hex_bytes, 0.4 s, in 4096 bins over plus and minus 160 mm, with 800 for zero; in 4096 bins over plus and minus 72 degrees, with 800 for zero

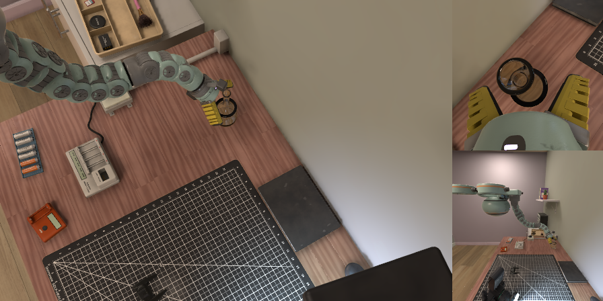R 28 1217 649, 65 74 -16, -24 0 -97, 87. Camera 2144, 2 92 38, 100 -3 0

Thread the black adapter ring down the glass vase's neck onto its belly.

7718025F5800800800000
